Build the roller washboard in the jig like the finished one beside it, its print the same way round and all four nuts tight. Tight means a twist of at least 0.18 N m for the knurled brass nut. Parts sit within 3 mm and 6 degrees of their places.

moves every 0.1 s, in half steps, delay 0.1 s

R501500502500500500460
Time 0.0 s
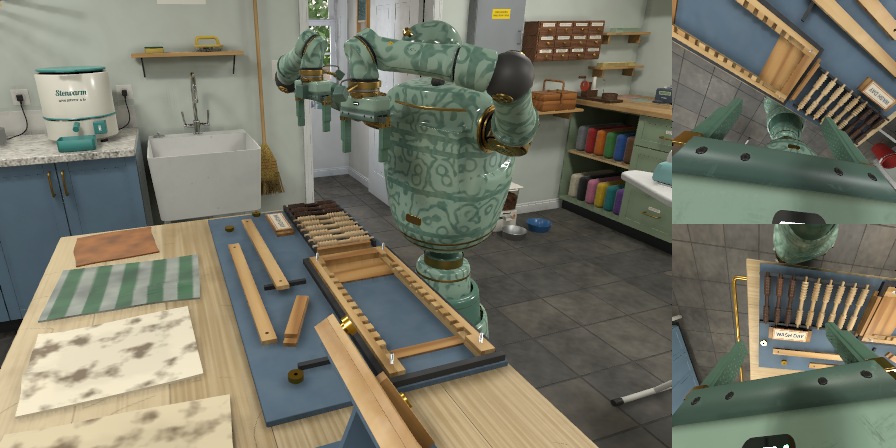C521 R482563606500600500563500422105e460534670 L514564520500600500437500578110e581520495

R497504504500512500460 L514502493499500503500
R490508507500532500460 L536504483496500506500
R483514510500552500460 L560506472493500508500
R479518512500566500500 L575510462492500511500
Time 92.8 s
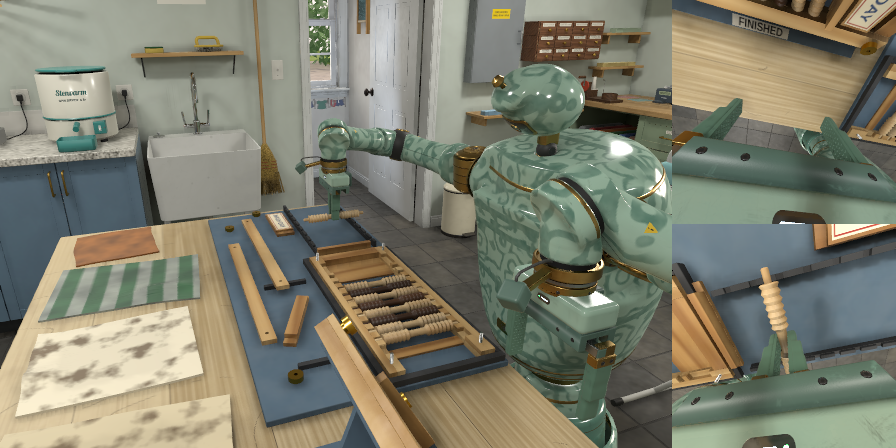C521 R498616555500600501467499594012e542577610 L561597371500600500467500594110e625569352

R532500394
R533500396
R533500396
R535500395
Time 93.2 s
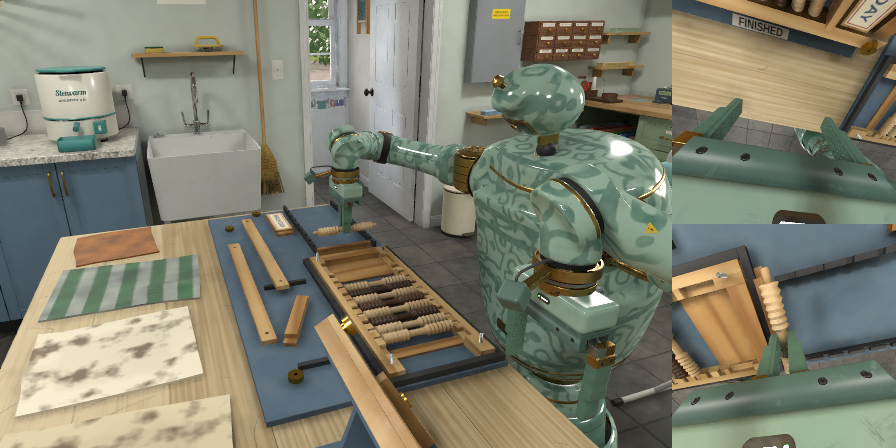C521 R506616530500600501467499594012e528578599 L561597371500600500467500594110e625569352

R535500395
R533500396
R533500396
R531502401
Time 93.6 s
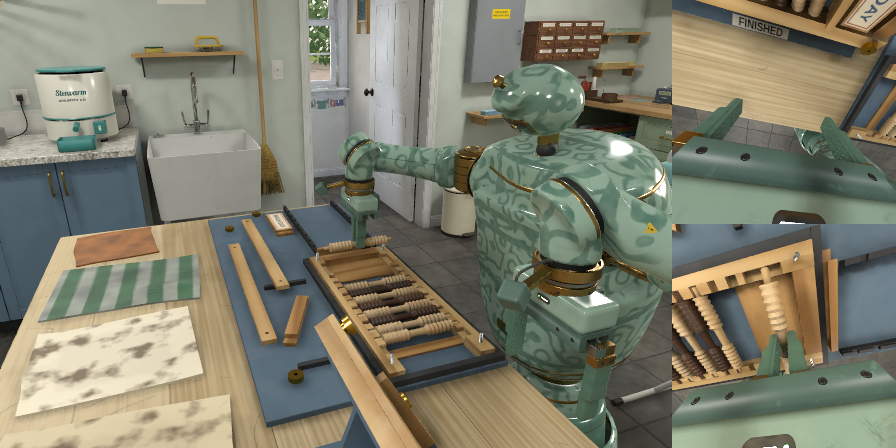C521 R513616510500600501467499594012e513579580 L561597371500600500467500594110e625569352

R526510419
R518520440497500499500
R511532466
R506536484
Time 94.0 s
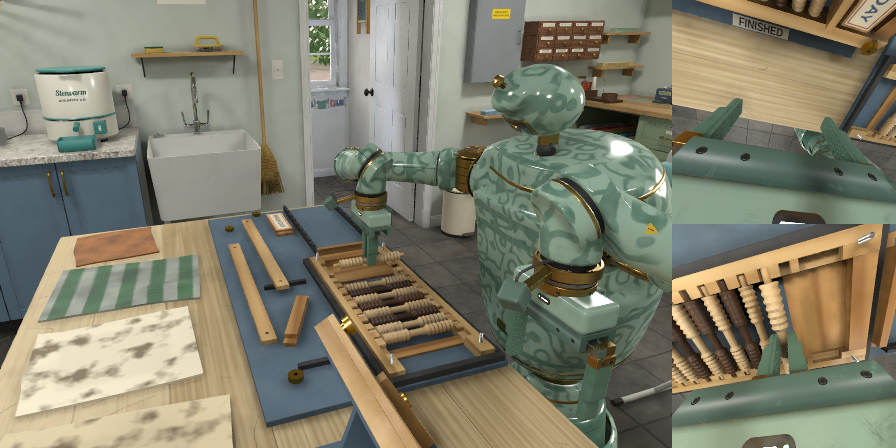C521 R517621496501600501467499594012e508582566 L561597371500600500467500594110e625569352

R504524494
hold
hold
hold
hold
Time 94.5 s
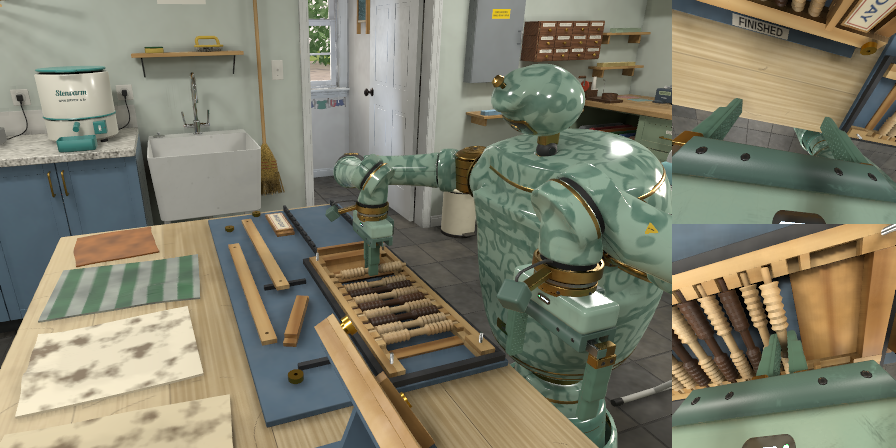C521 R517623496500600500467500594012e508584566 L561597371500600500467500594110e625569352

R498502501
R496506500
R498510501
R500512500
R502514499
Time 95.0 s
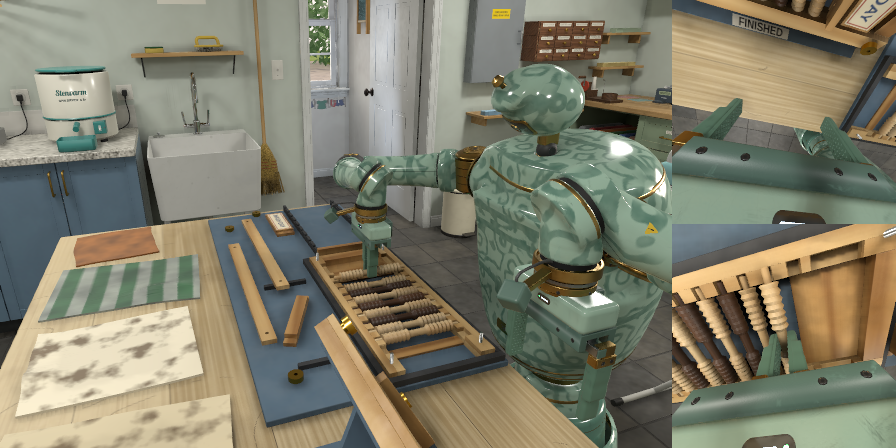C521 R516625496501600500467500594012e508585566 L561597371500600500467500594110e625569352

R502516499
R501512502
R501508502
hold
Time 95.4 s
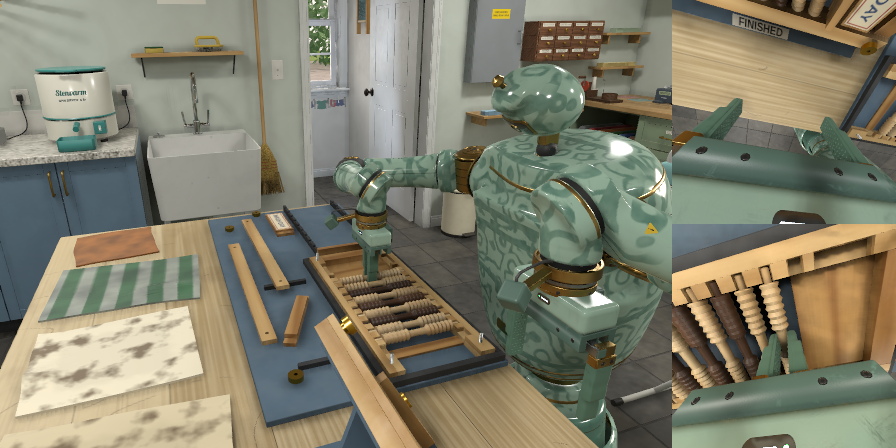C521 R517628496500600500467500594012e509587566 L561597371500600500467500594110e625569352

hold
R500502500500500500510
R500502500498500501509
R502496499
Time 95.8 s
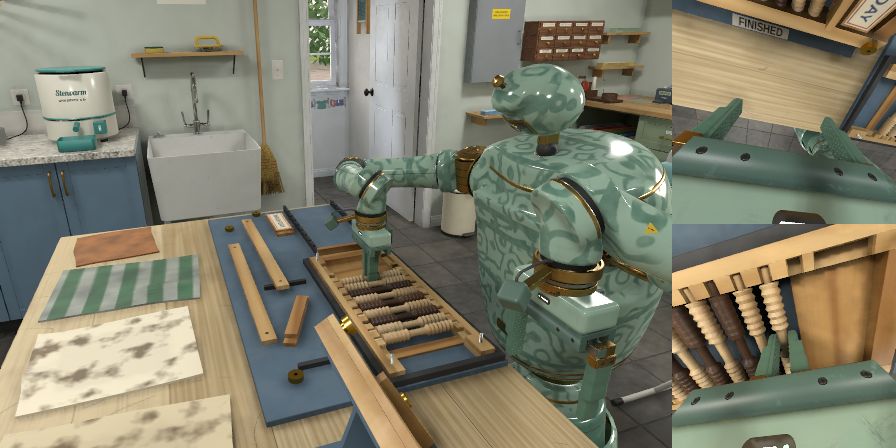C521 R516629496500600500467500594020e509587567 L561597371500600500467500594110e625569352

R501466502
R498440505500502500500
R487440519500510500500
R476456538502518499538
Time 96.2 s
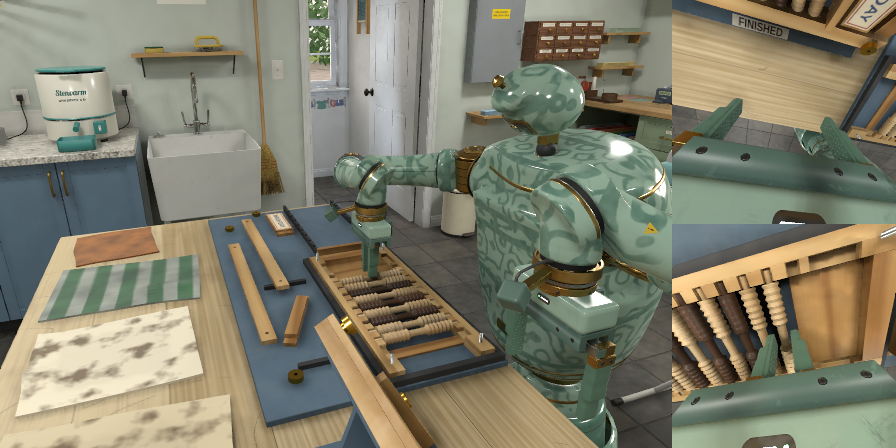C521 R516620497500600500468500595021e509582568 L561597371500600500467500594110e625569352

R465476556502526499500
R457492569501534502500
R453498575501538502500
R452500576500538500500
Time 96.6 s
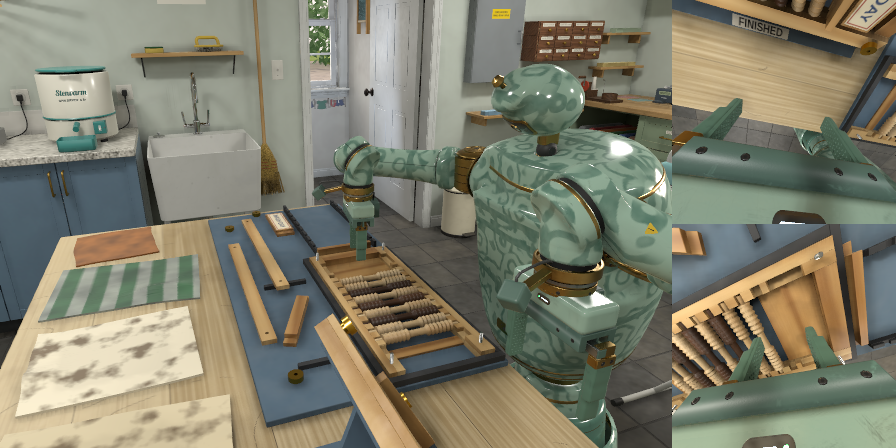C521 R507616509500600500490500599059e514579581 L561597371500600500467500594110e625569352

R452500576500536500500
R452500576501536502500
R452500576503538501500
R452498576502538499500
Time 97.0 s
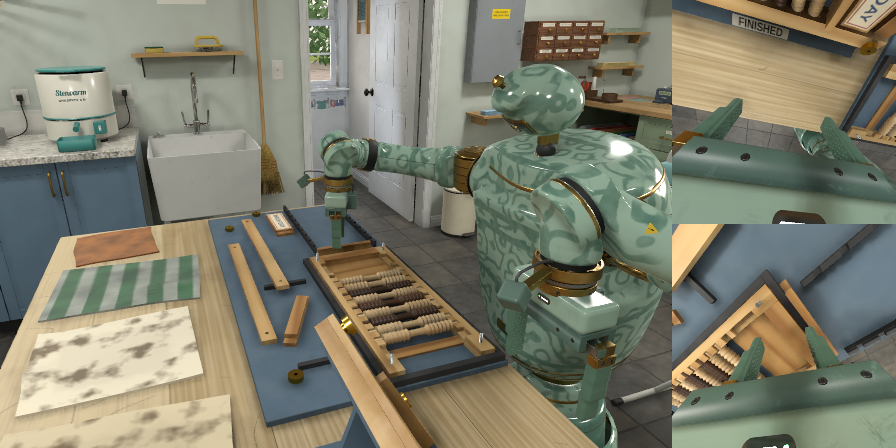C521 R496616526500600500518500598059e522579593 L561597371500600500467500594110e625569352

R451498574501536502500
R452500576501536502500
R452500576501536502500
R452500576501538502500
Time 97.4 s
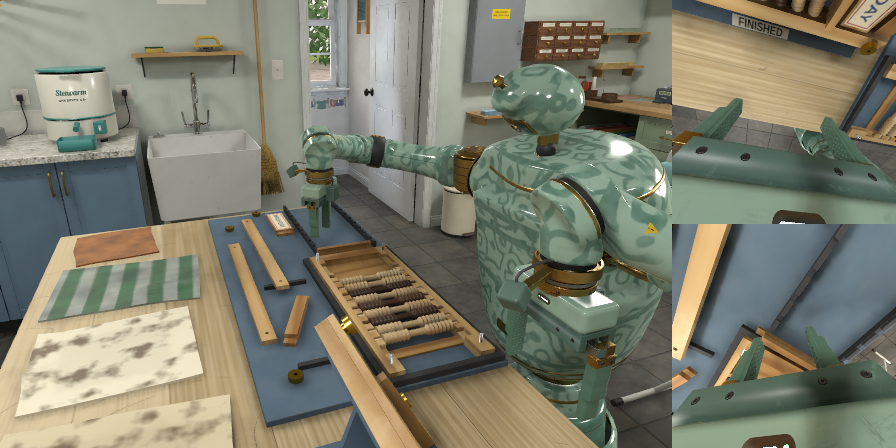C521 R484616544500600500548500588059e528579599 L561597371500600500467500594110e625569352

R452500576501538502500
R452498576502536499500
R451498574502536499500
R451498574501538502500
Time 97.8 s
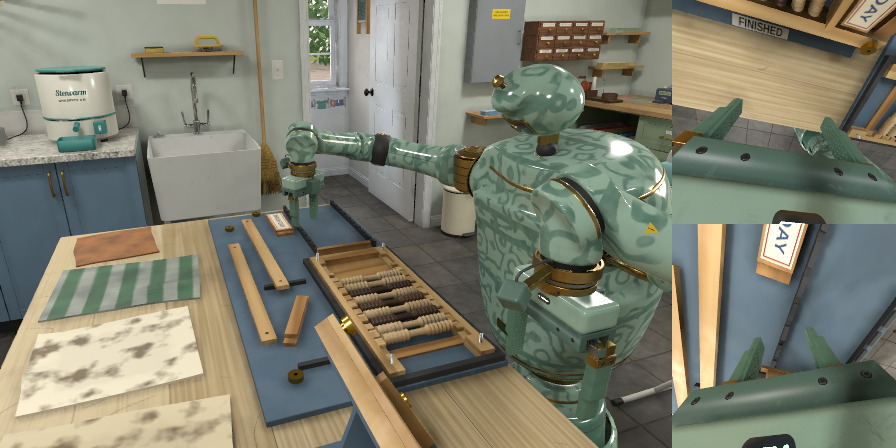C521 R474616559501600500569499573059e530578601 L561597371500600500467500594110e625569352

R451498574501538502500
R451498574501536502500
R453500573501536502500
R455500568503536501500
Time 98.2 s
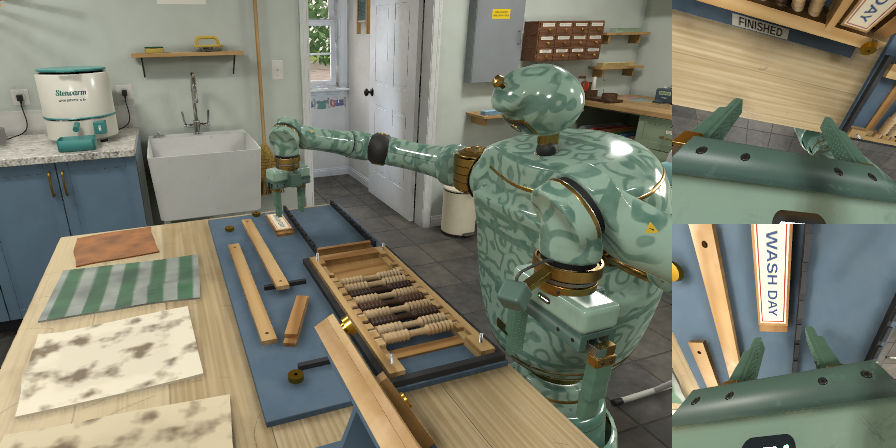C521 R463616575501600499586500550059e529578600 L561597371500600500467500594110e625569352

R467504551503528501500
R478510533501518502500
R485522520501510502500
R490532511
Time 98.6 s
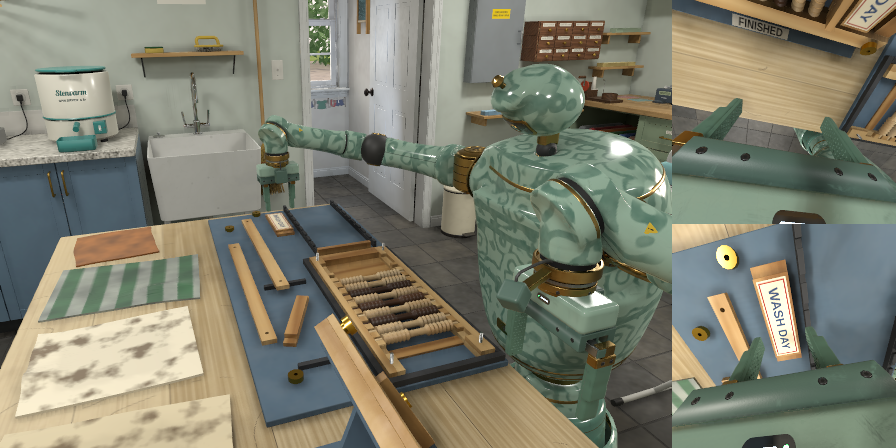C521 R456618586500600500594500533059e526578597 L561597371500600500467500594110e625569352

R495524504
hold
hold
hold
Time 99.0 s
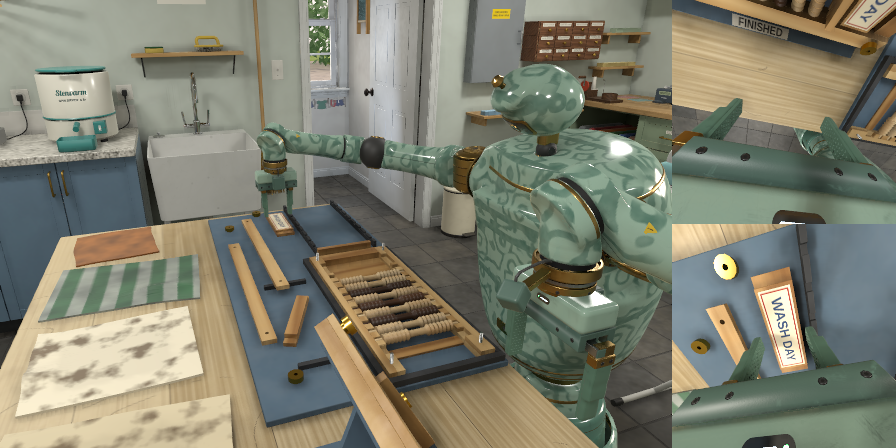C521 R455622586500600500595500533059e526580597 L561597371500600500467500594110e625569352

hold
R504508498500500500460
R507516497500500500460
R506520499500498500460
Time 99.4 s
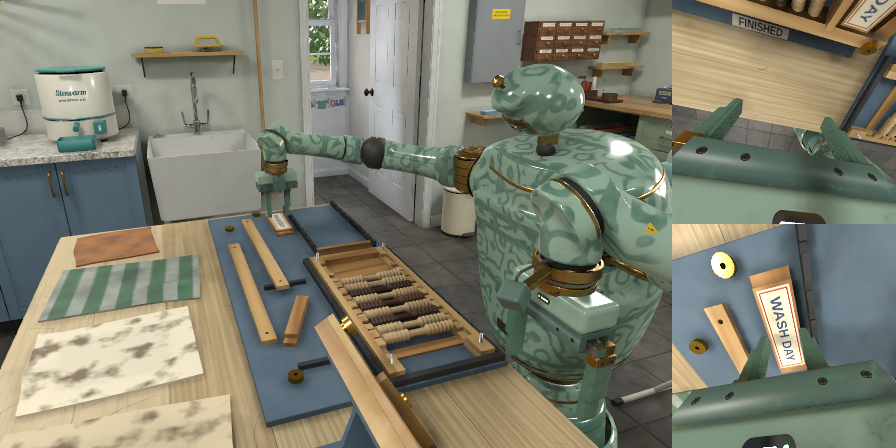C521 R456624586500600500594500533004e527581598 L561597371500600500467500594110e625569352

R504520500
R502510499
R500502500
hold
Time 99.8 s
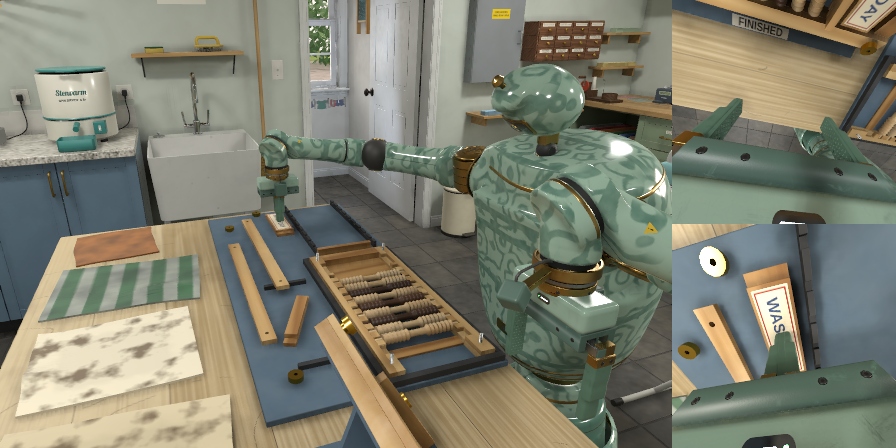C521 R456627586500600500594500533000e527582598 L561597371500600500467500594110e625569352

hold
hold
hold
R502498499
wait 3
R501500502
R500502500
R497504499
R492504497
R489506496
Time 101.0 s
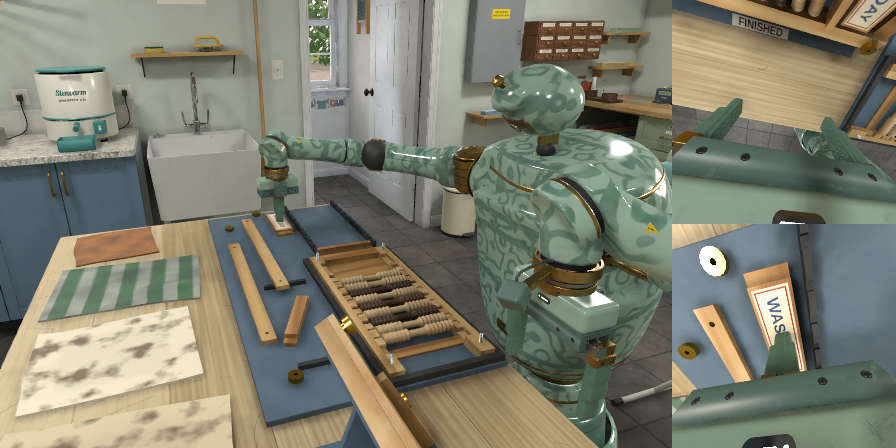C521 R456627586500600500594500533000e527582598 L561597371500600500467500594110e625569352

R489506496
R495506498
hold
hold
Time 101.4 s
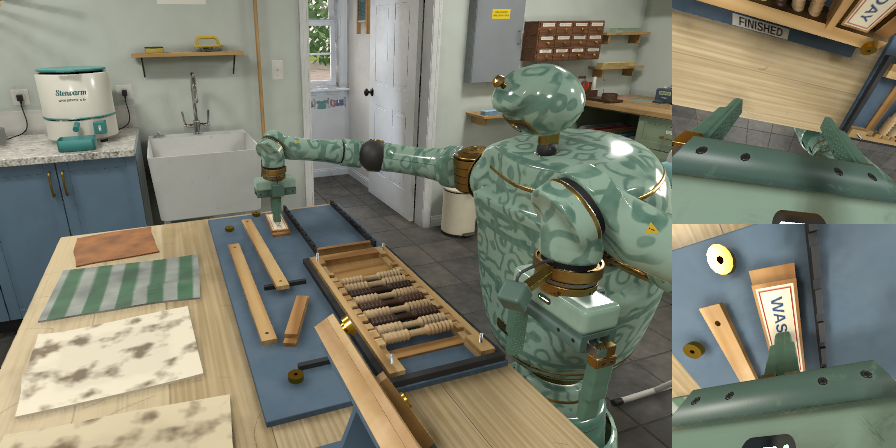C521 R454627585500600500594500533000e525582596 L561597371500600500467500594110e625569352

R500496500
R497490499500500500540
R496480497501500502540
R496474497501500502540
R497482499500500500540
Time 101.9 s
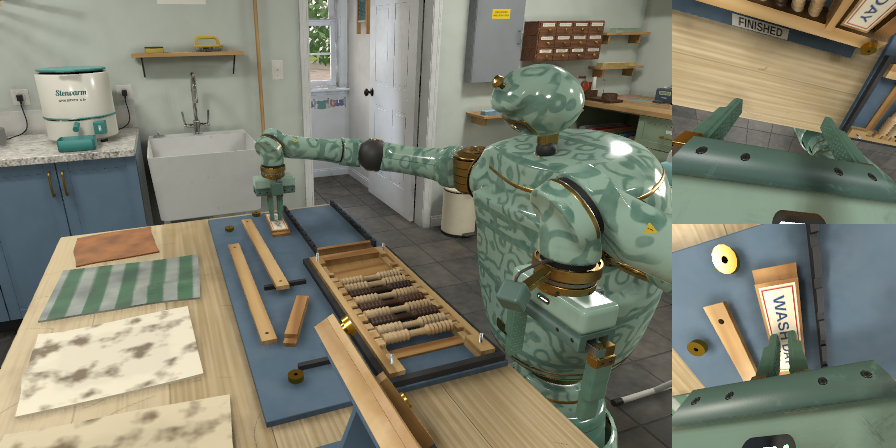C521 R454624585500600500594500533040e525580596 L561597371500600500467500594110e625569352

R500494500
hold
hold
hold
R503508501500506500493
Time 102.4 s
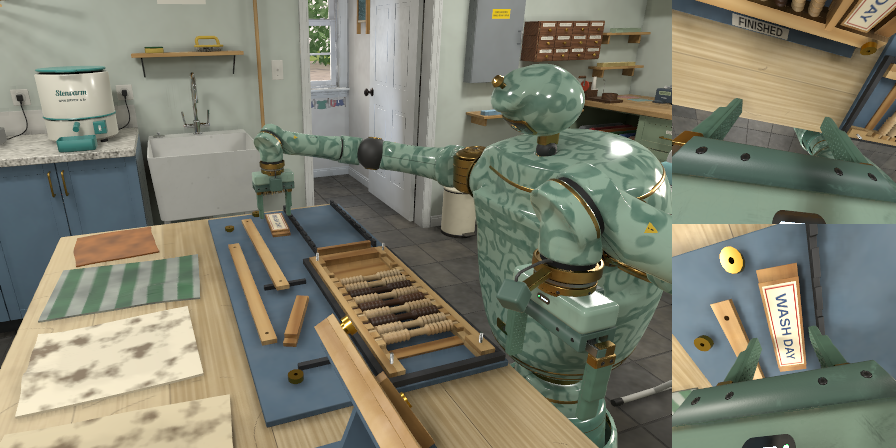C521 R453623585500600500594500533068e524580595 L561597371500600500467500594110e625569352

R505516502500512500500
R506520504500510500500
R505522502500506500500
R503522501
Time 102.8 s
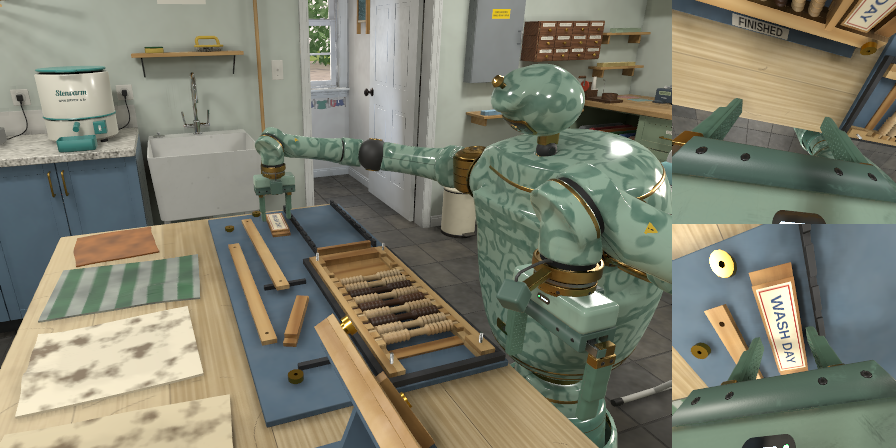C521 R454627585500600500596500527061e525582596 L561597371500600500467500594110e625569352

R501520502
R500512500
hold
hold
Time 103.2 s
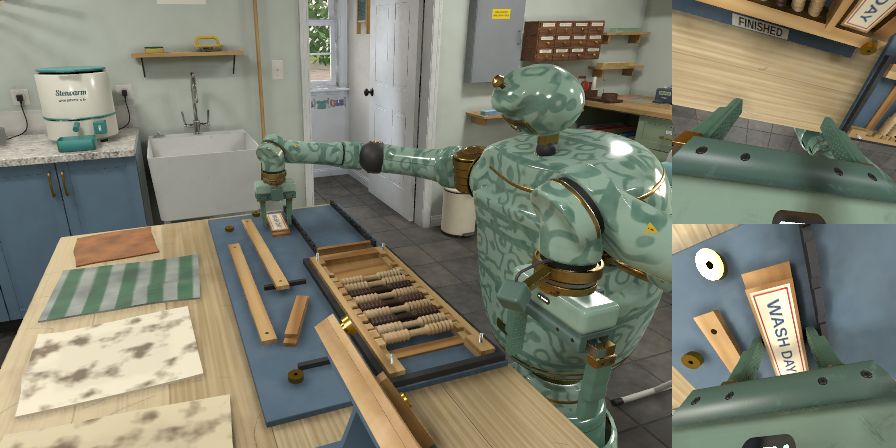C521 R454630585500600500596500526061e526583597 L561597371500600500467500594110e625569352

R503498501500500500460
R501498502500500500460
R501498502500500500460
R500498500500500500490
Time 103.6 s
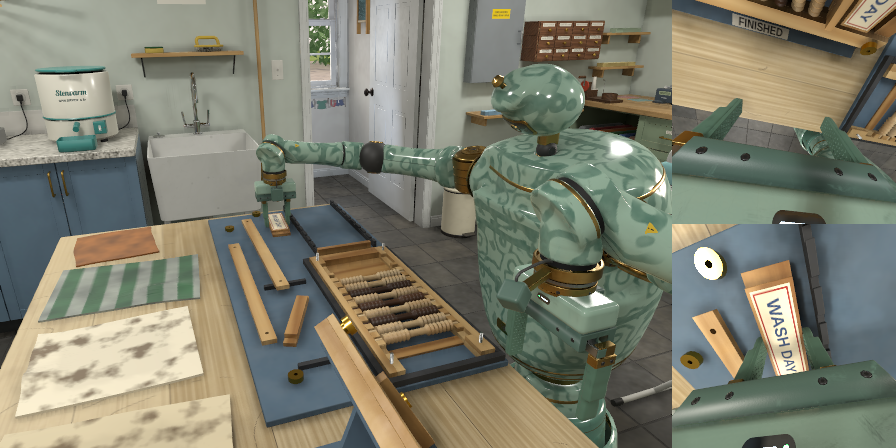C521 R454630585500600500596500526049e526583597 L561597371500600500467500594110e625569352

R502494499500500500490
R502468499500500500490
R503442496
R513436485500494500500
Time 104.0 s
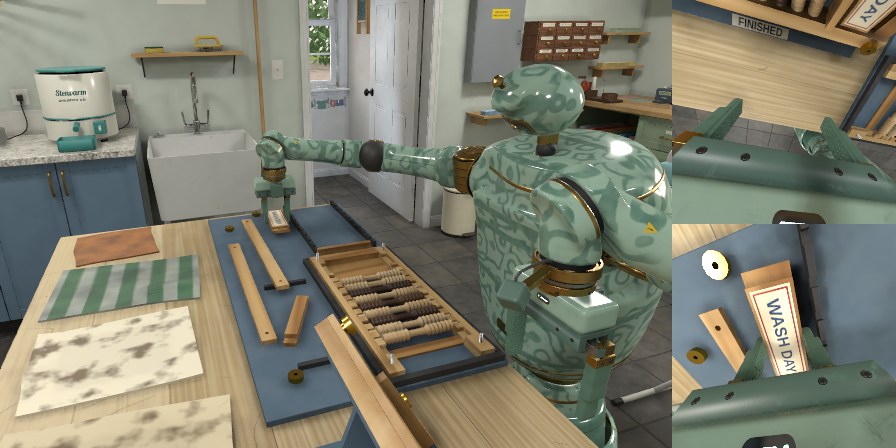C521 R454623585500600500596500526049e525580596 L561597371500600500467500594110e625569352

R524448471500484500500
R532472461500474500500
R536490454499468498500
R540498448499464498500
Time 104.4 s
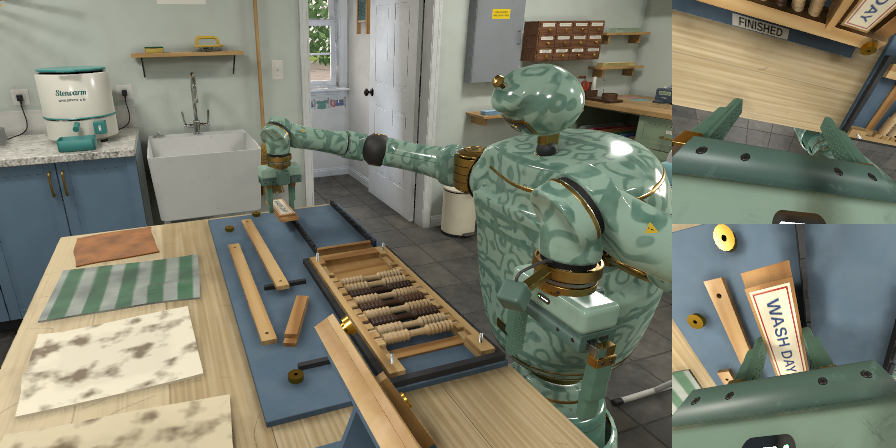C521 R461616577500600501590500543049e528578599 L561597371500600500467500594110e625569352

R542500445497462499500
R546500443497464499500
R546498443499464498500
R544498444499462498500
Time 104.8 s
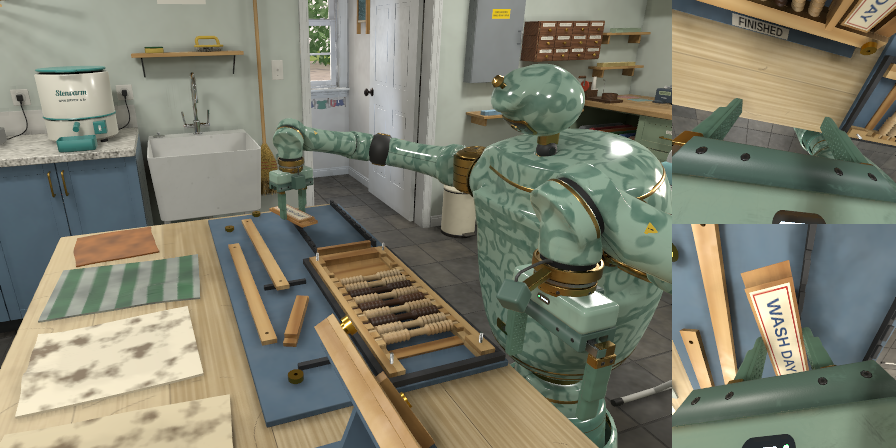C521 R472616563500600500572500569049e531579602 L561597371500600500467500594110e625569352

R544498444499464498500
R544500444500464500500
R543500442500464500500
R543498442497464499500
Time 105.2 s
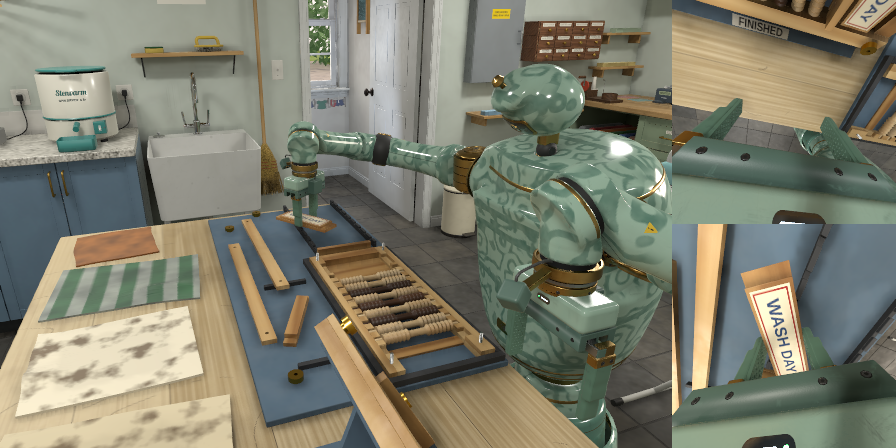C521 R481616551500600501551500586049e531579602 L561597371500600500467500594110e625569352

R544498444497464499500
R544500444499462498500
R544500444499464498500
R544498444500464500500
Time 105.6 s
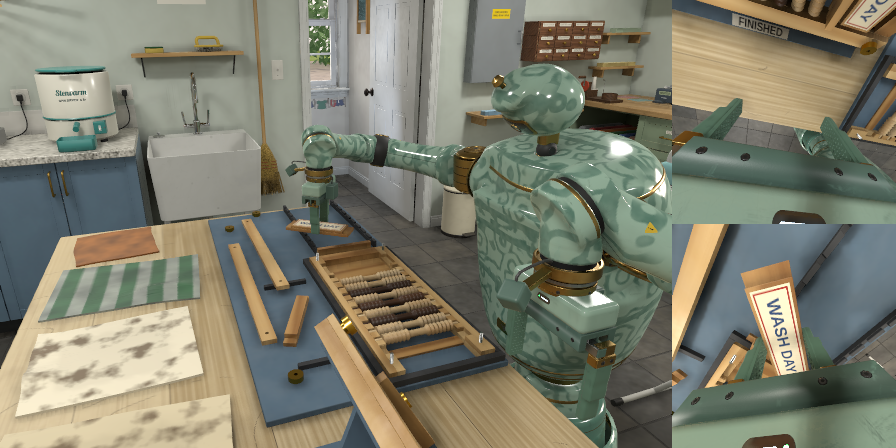C521 R490616540500600500528500596049e528579599 L561597371500600500467500594110e625569352

R544498444500464500500
R544498444499464498500
R544498444499464498500
R544498444500464500500
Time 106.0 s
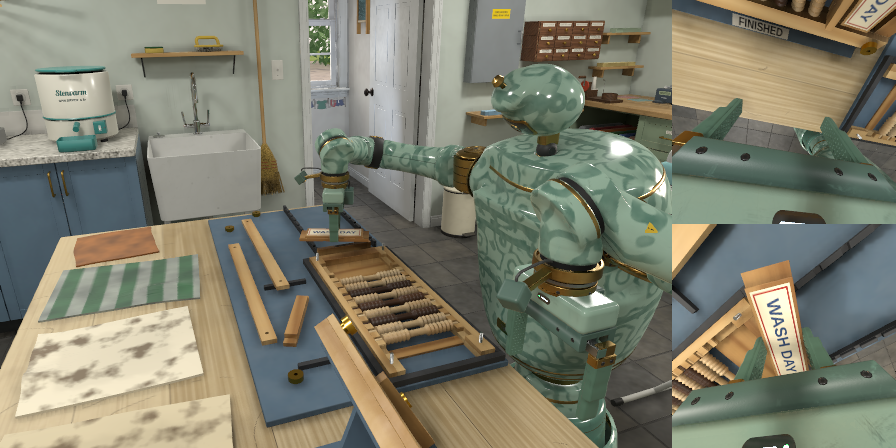C521 R500616528500600501500499600049e523579594 L561597371500600500467500594110e625569352

R542500445500464500500
R539500451499464498500
R534500460497466499500
R527508468497476499500
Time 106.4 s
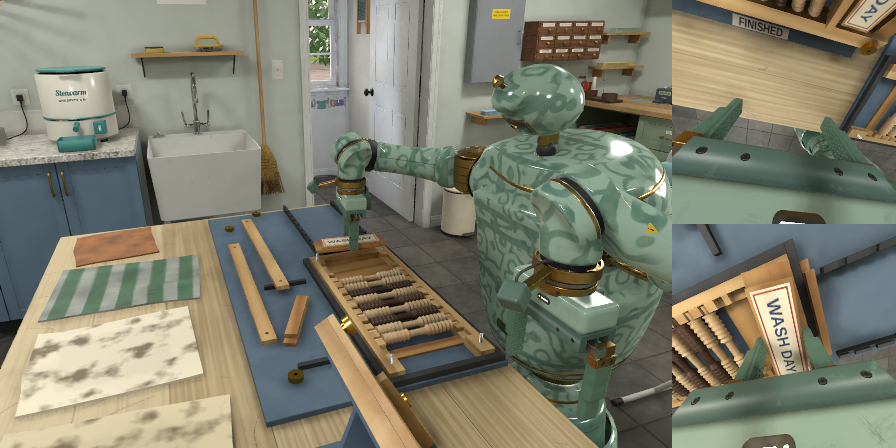C521 R508617517500600500473500596049e518579587 L561597371500600500467500594110e625569352

R521518475500486500500
R514530482500494500500
R507536492
R504522498
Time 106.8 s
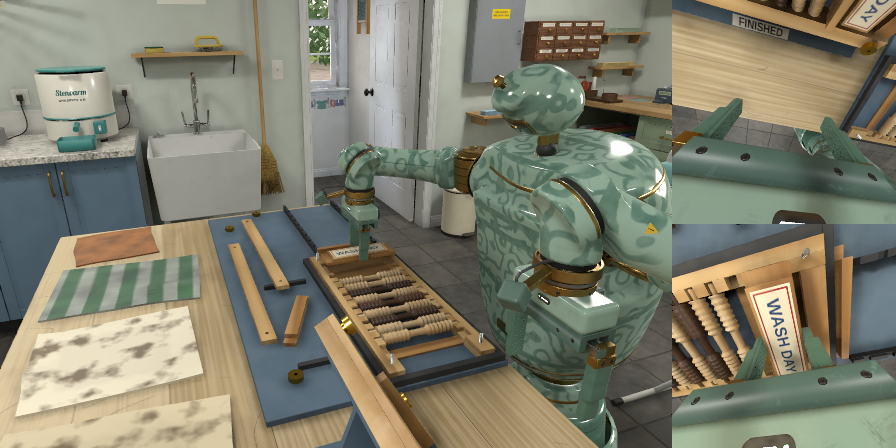C521 R511623513500600500467500594049e516583584 L561597371500600500467500594110e625569352

R502506499
hold
hold
hold
R500498500502500495500
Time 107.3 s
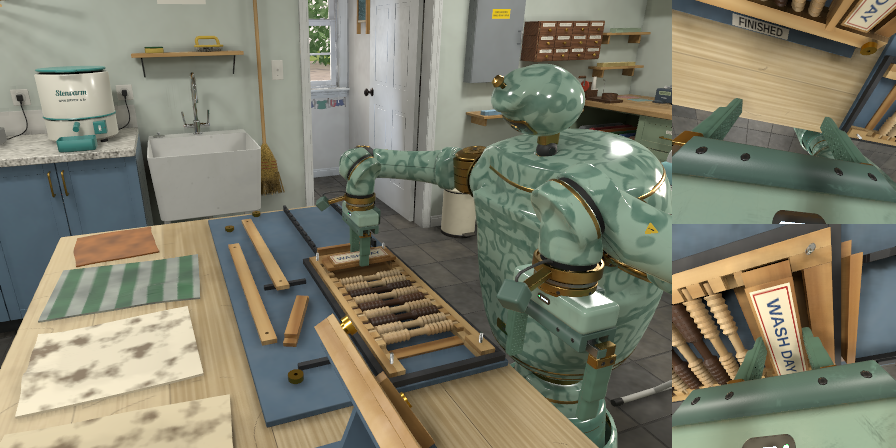C521 R511624513500600500467500595049e516583584 L561597371500600500467500594110e625569352

R502500499503500492500
R501502497502500495500
R500502500501500497500
R498502501
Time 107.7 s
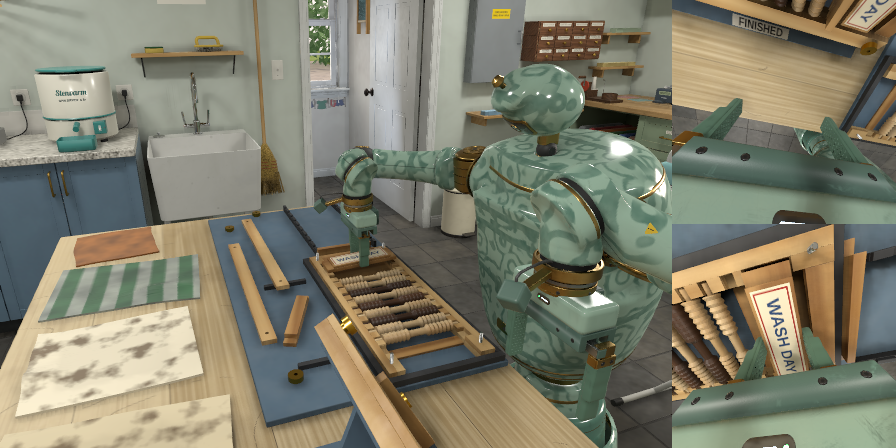C521 R511624513504600502468500595049e515583583 L561597371500600500467500594110e625569352

R496502500
R497504499499500503500
R500506500498500505500
R502506499498500505500
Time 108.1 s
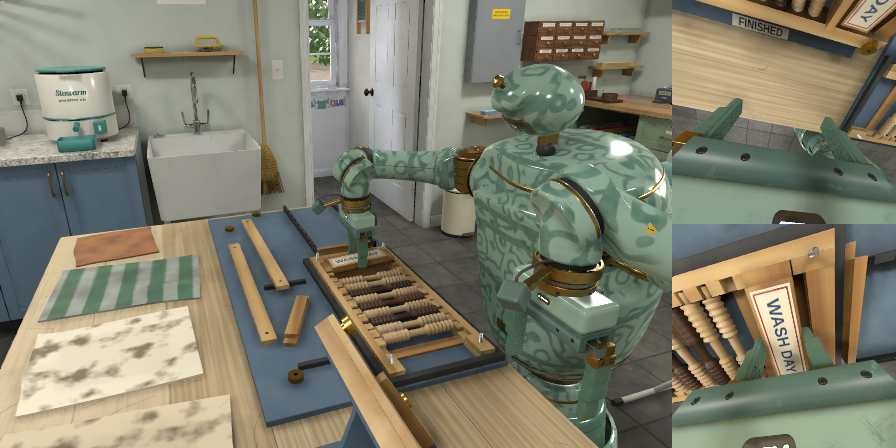C521 R511625513503600501467500595049e516584583 L561597371500600500467500594110e625569352

R502508499498500505500
R503508501
R502506499
hold
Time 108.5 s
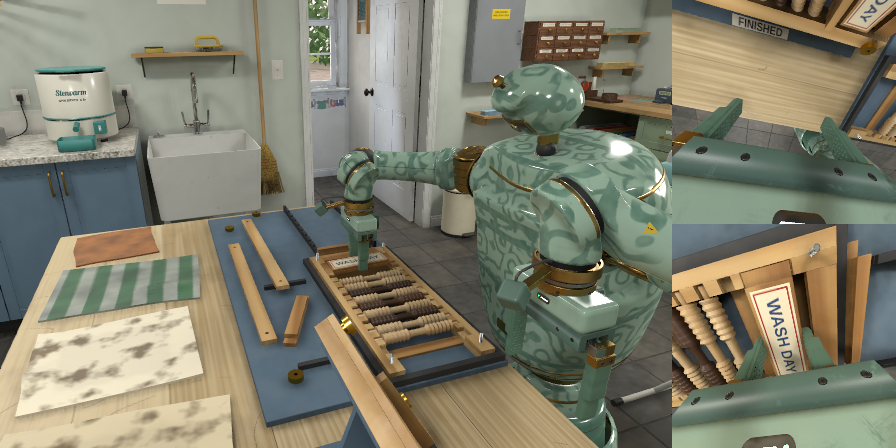C521 R511627513500600500467500594049e516585584 L561597371500600500467500594110e625569352

hold
R502502499499500498510
R502502499499500498507
hold
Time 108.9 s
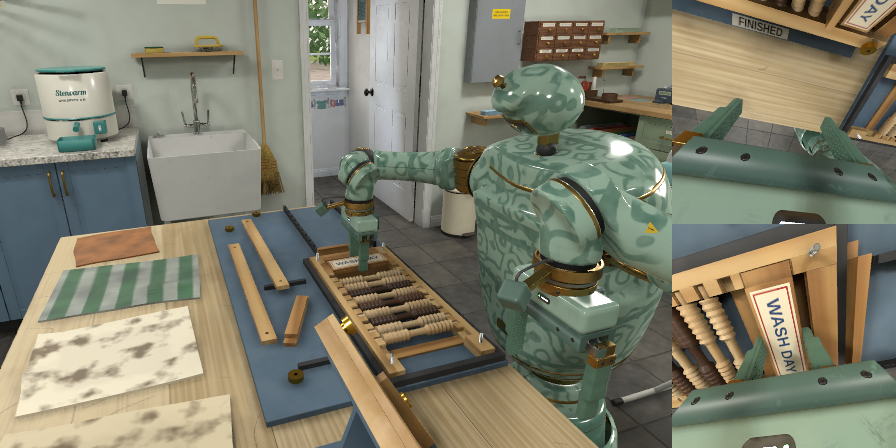C521 R511627513500600500467500594056e516585584 L561597371500600500467500594110e625569352

hold
R501494502
R500468500
R497444493
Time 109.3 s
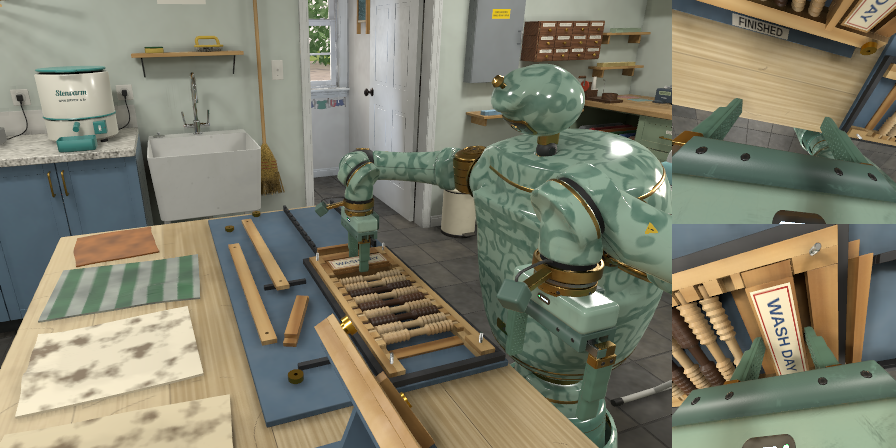C521 R511624513500600500467500594056e516584584 L561597371500600500467500594110e625569352

R489446481502490499500
R480462467502480499490
R472482456500472500500
R469494448500466500500
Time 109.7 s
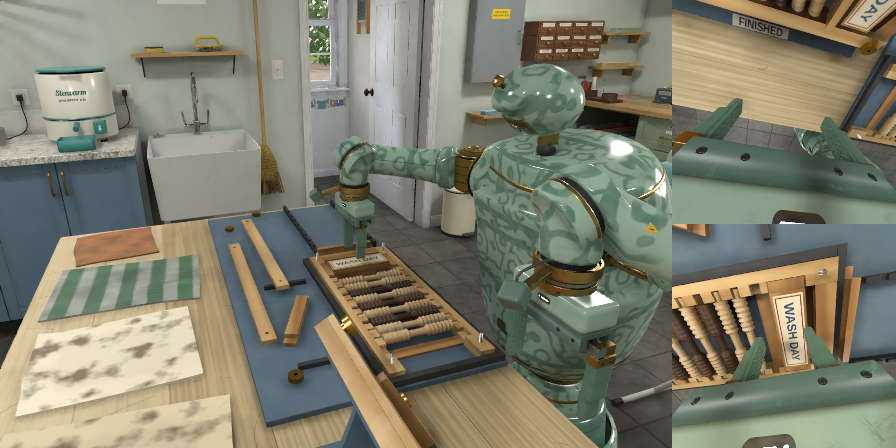C521 R506616504501600501452500588046e512578576 L561597371500600500467500594110e625569352

R467498445499464503500
R466500441499464503500
R466500441500464500500
R466500441498462501500
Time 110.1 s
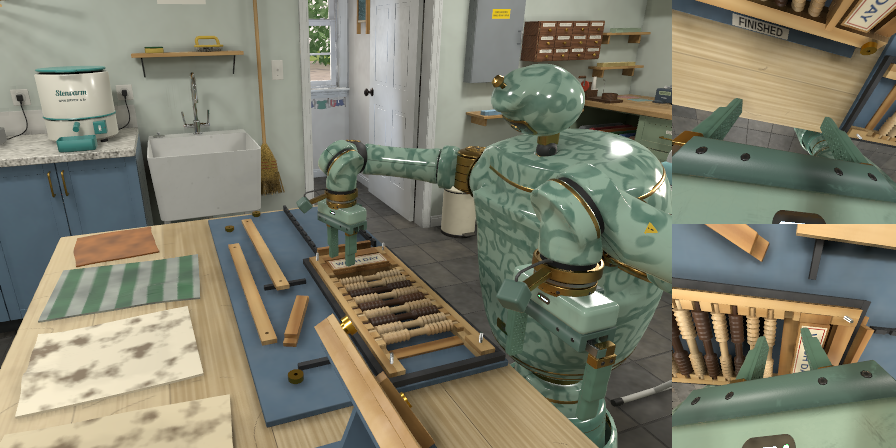C521 R498616491501600501430500571046e507575563 L561597371500600500467500594110e625569352

R464498442498462501500
R464498442498464501500
R466500441499464503500
R466500441499464503500
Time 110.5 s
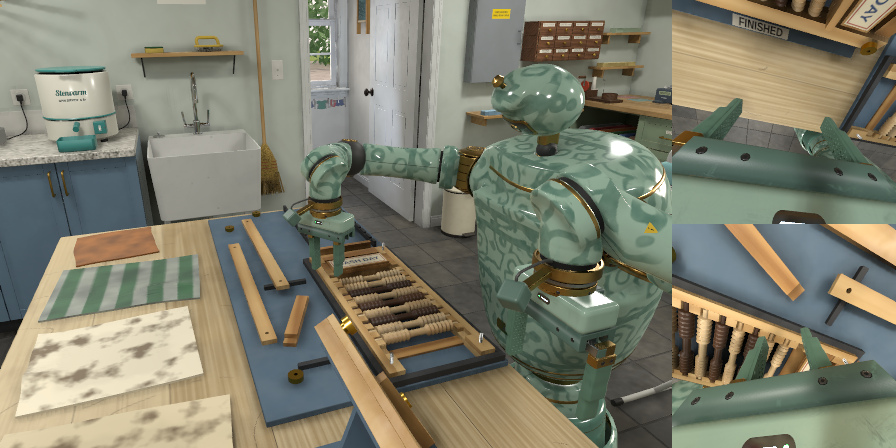C521 R491616480501600501414500551046e505572550 L561597371500600500467500594110e625569352

R464500442498464501500
R464500442498464501500
R466498441499464503500
R466500443499464503500
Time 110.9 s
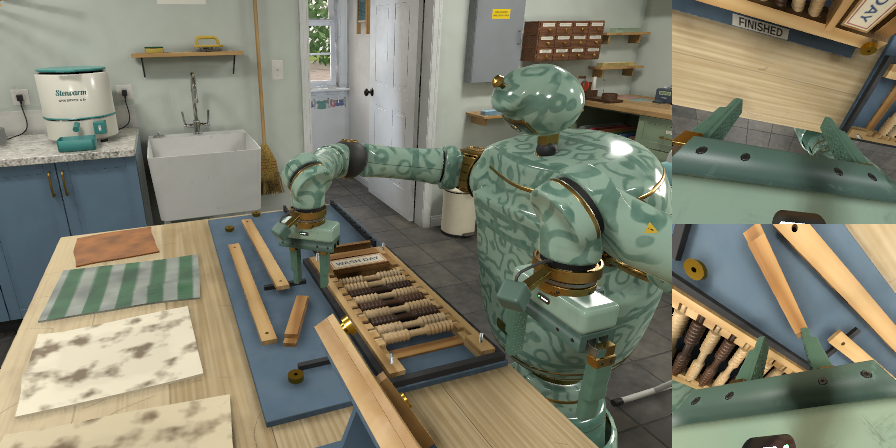C521 R484616467501600500403500526046e506569535 L561597371500600500467500594110e625569352

R472502456498470501500
R482508471498476501500
R489520481501486502500
R491532486
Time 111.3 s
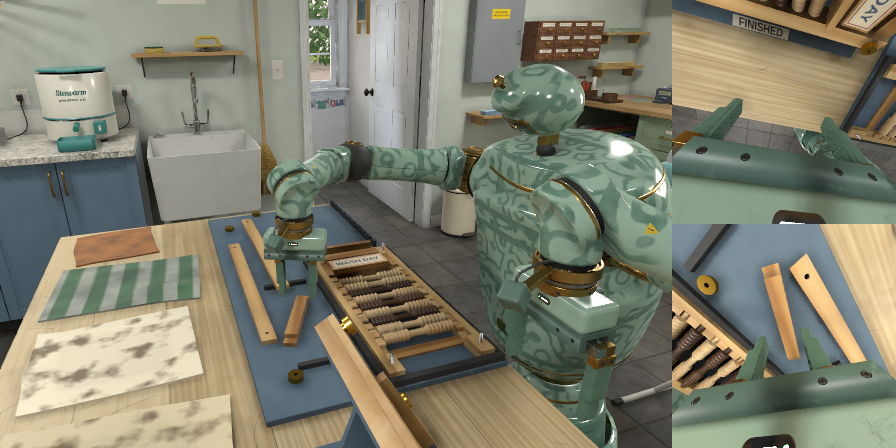C521 R479618459500600501400500508046e507569526 L561597371500600500467500594110e625569352

R497522493
R499508498
R501498502498500501500
hold
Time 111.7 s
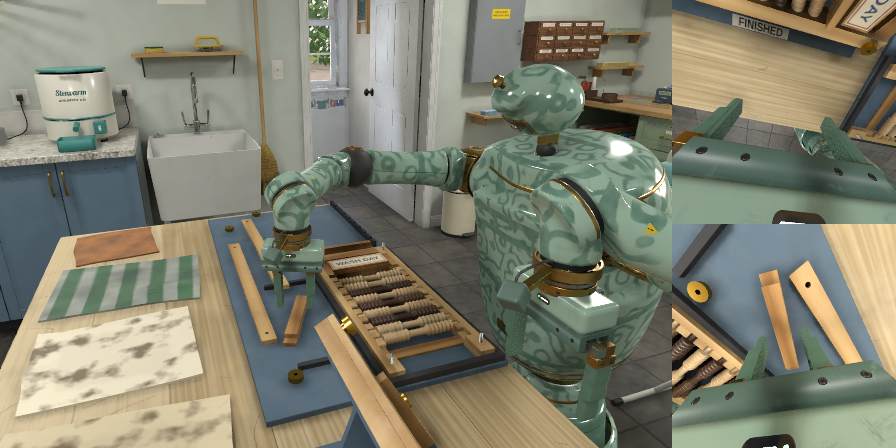C521 R479621458500600500400500508046e507571525 L561597371500600500467500594110e625569352

hold
R500500500
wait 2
R504512503
R506526504
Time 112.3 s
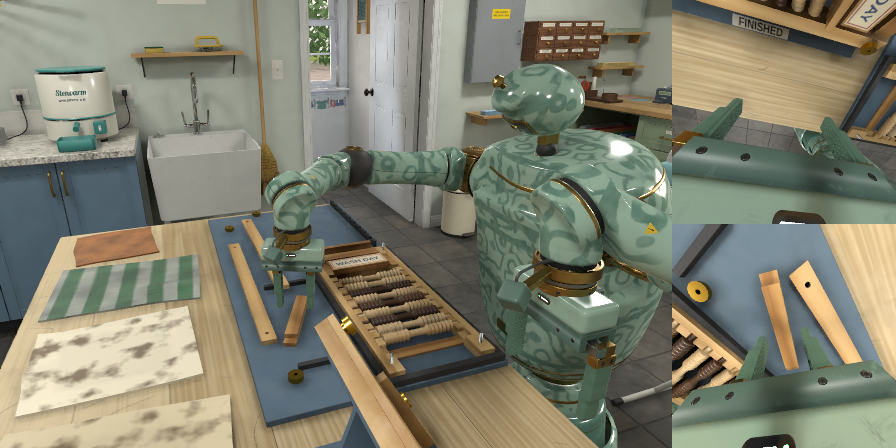C521 R479622458500600500400500508046e507572525 L561597371500600500467500594110e625569352

R504530503
R501526502
R501514502
hold
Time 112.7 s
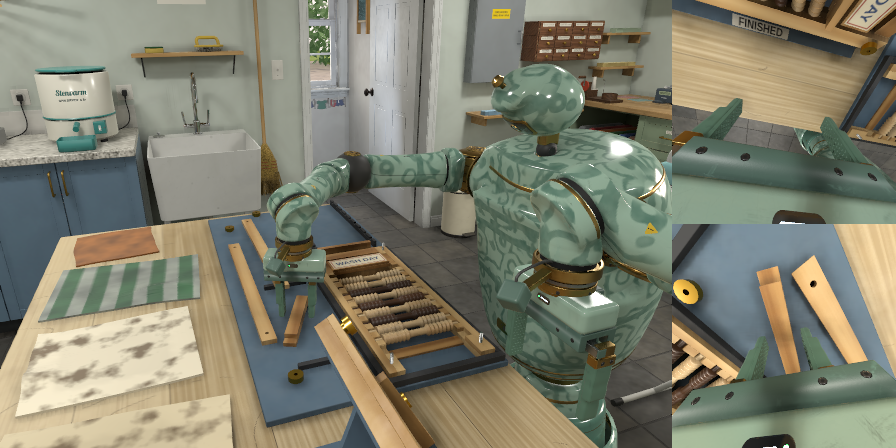C521 R479628459500600500400500508046e507575526 L561597371500600500467500594110e625569352

hold
R501498502500500500460
R501500502500500500460
R502500499500500500460
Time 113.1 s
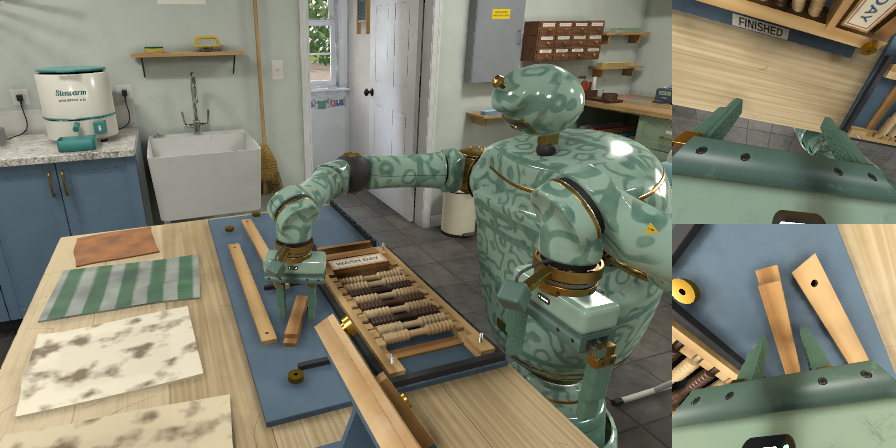C521 R479628459500600500400500508023e507575526 L561597371500600500467500594110e625569352

R502500499500500500490
R500494500500500500490
R500470500500500500490
R504444500500502500500
